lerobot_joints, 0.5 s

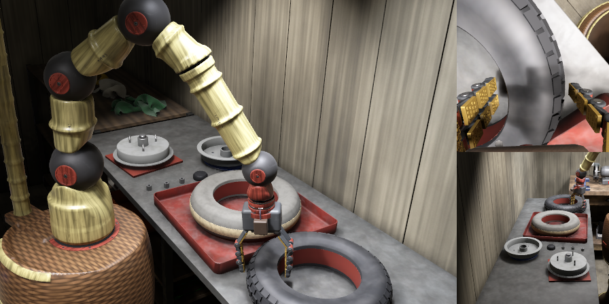R joints 61 2 40 105 0 27 89, 262 -421 64, 5 -9 -99, -49 87 -10, 102. Torso joints 250. Base. Camera -600 -960 849, 72 55 -42, 62 -78 3
{"j1.pos": 61.3, "j2.pos": 1.9, "j3.pos": 39.9, "j4.pos": 104.9, "j5.pos": 0.0, "j6.pos": 27.4, "j7.pos": 89.2, "grip.pos": 77, "t1.pos": 250.3, "forward.pos": 0.0, "left.pos": 0.0, "turn_left.pos": 0.0}

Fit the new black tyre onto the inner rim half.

{"j1.pos": 61.2, "j2.pos": 3.3, "j3.pos": 41.0, "j4.pos": 104.5, "j5.pos": -0.1, "j6.pos": 25.1, "j7.pos": 89.6, "grip.pos": 76, "t1.pos": 250.3, "forward.pos": 0.0, "left.pos": 0.0, "turn_left.pos": 0.0}
